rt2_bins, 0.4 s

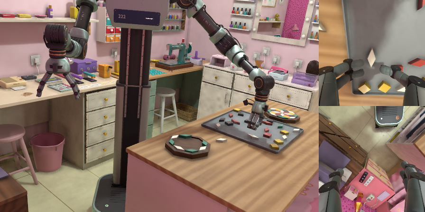R 552 -282 242, 0 0 -100, 0 100 0, 126, tips 0 -75 146, 12 74 147, -12 74 147. L 350 616 60, 0 0 -100, -70 71 -1, 30, tips 0 25 130, 12 -23 131, -12 -23 131. Base. Camera 1719 21 629, -94 8 -33, 5 100 8

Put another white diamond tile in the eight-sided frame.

0 128 128 128 128 128 128 0 128 128 128 128 128 128 128 128 128 128 127 103 128 128 128 193 128 128 128 128 128 128 128 128 128 128 128 128
